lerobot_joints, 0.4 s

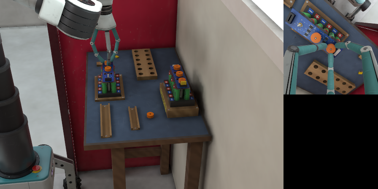R joints 68 26 -95 117 65 -86 -4, 435 17 98, 0 0 -100, -12 99 0, 23, tips 0 -18 199, 16 9 200, -15 9 200. Torso joints 455. Camera 410 -1320 804, 10 83 -55, 99 -12 -1
{"j1.pos": 68.3, "j2.pos": 25.5, "j3.pos": -95.4, "j4.pos": 116.9, "j5.pos": 65.2, "j6.pos": -86.2, "j7.pos": -3.8, "grip.pos": 13, "thumb_x.pos": 0.0, "thumb_y.pos": -17.6, "thumb_z.pos": 199.4, "index_x.pos": 16.3, "index_y.pos": 9.3, "index_z.pos": 199.6, "middle_x.pos": -14.9, "middle_y.pos": 8.6, "middle_z.pos": 199.6, "t1.pos": 455.2}

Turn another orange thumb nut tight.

{"j1.pos": 68.3, "j2.pos": 25.6, "j3.pos": -95.2, "j4.pos": 117.0, "j5.pos": 65.3, "j6.pos": -86.3, "j7.pos": -3.3, "grip.pos": 2, "thumb_x.pos": 0.0, "thumb_y.pos": -2.8, "thumb_z.pos": 194.2, "index_x.pos": -2.7, "index_y.pos": -2.2, "index_z.pos": 191.8, "middle_x.pos": 5.0, "middle_y.pos": -2.9, "middle_z.pos": 191.9, "t1.pos": 455.2}
